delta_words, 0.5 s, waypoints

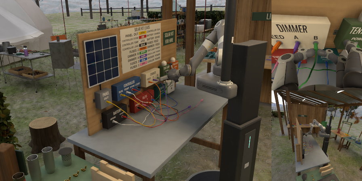R 193 630 2073, -72 38 58, 63 0 78, 5, tips 0 -17 159, 30 94 176, 0 11 162, -30 94 176. Base. Camera 851, -1 33 94, 100 4 0

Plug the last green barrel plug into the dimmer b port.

R left 7 down 1 away 5 close 5t500520487i500500500m500469476r500500500 B500500500
